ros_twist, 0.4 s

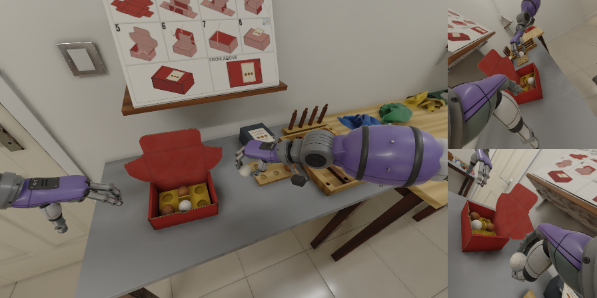R 500 -183 120, 27 20 -94, 66 67 33, 33, tips 16 18 125, 24 66 125, 7 66 126, -10 42 56. L 438 229 146, 2 -7 -100, -34 94 -8, 96, tips 15 12 123, 24 -106 124, 6 -106 125, -10 -40 67. Base. Head -15 42. Camera 163 -22 531, 72 -19 -67, -26 -97 0

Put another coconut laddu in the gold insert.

right_twist: {linear: {x: -0.050, y: 0.212, z: 0.023}, angular: {x: -0.02, y: -0.04, z: 0.01}}
right_gripper: {position: 0.018}
right_thumb: {thumb_x: 0.000, thumb_y: 0.000, thumb_z: 0.000}
right_index: {index_x: 0.000, index_y: 0.000, index_z: 0.000}
right_middle: {middle_x: 0.000, middle_y: 0.000, middle_z: 0.000}
right_ring: {ring_x: 0.000, ring_y: 0.000, ring_z: 0.000}
left_twist: {linear: {x: 0.000, y: 0.000, z: 0.000}, angular: {x: 0.00, y: 0.00, z: 0.00}}
left_gripper: {position: 0.096}
left_thumb: {thumb_x: 0.000, thumb_y: 0.000, thumb_z: 0.000}
left_index: {index_x: 0.000, index_y: 0.000, index_z: 0.000}
left_middle: {middle_x: 0.000, middle_y: 0.000, middle_z: 0.000}
left_ring: {ring_x: 0.000, ring_y: 0.000, ring_z: 0.000}
cmd_vel: {linear: {x: 0.000, y: 0.000}, angular: {z: 0.000}}
head: {pan: 0.00, tilt: 0.00}
